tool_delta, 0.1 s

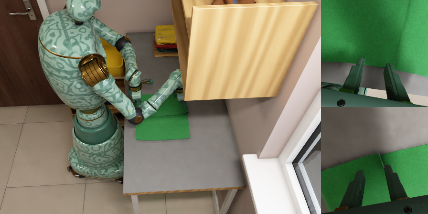R 131 1317 1071, 20 98 -3, 4 -4 -100, 33. L -118 1315 1076, 11 99 -5, 5 -6 -100, 33. Base. Camera 2193, 0 78 62, 100 0 0

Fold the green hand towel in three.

R500491499500500499500 L501491499 B498494499
